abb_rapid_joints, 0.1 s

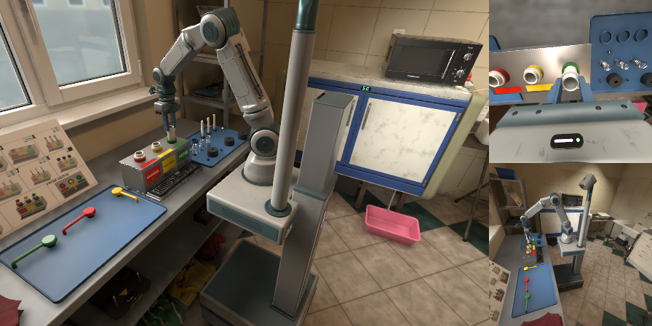R joints -25 21 -26 110 12 51 -11, 518 22 1005, 0 0 -100, 6 -100 0, 31. Torso joints 526. Base. Camera -289 776 1483, 41 -74 -52, -86 -51 5
MoveAbsJ [-24.5,21.4,-26.5,109.9,11.9,51.2,-11.3], vmax, fine, tool0;
g_MoveTo 30.8;
Set_torso [526.1];
Set_base [0.0,0.0,0.0];

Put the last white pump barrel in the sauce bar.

MoveAbsJ [-23.5,23.8,-25.3,111.5,13.4,47.3,-12.6], vmax, fine, tool0;
g_MoveTo 0.2;
Set_base [0.1,0.0,0.0];
